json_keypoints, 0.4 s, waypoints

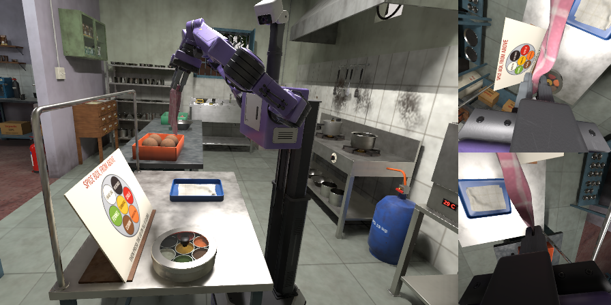R 463 -128 532, 33 0 -94, 94 2 33, 2. L 459 69 532, 33 1 -94, -94 -2 -33, 12. Base. Camera 531 1045 573, -27 -92 -28, -96 26 6
{"right": {"points": [423.3, -127.8, 645.4, 452.5, -128.2, 528.4, 473.5, -127.7, 535.8]}, "left": {"points": [419.8, 68.7, 645.1, 444.4, 69.1, 526.5, 474.6, 69.8, 537.1]}, "base": [0.0, 0.0, 0.000]}

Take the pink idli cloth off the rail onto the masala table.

{"right": {"points": [385.3, -38.3, 529.5, 390.1, -38.7, 409.1, 413.0, -40.7, 412.2]}, "left": {"points": [403.3, 157.8, 530.7, 404.5, 158.1, 409.9, 432.9, 155.7, 413.6]}}
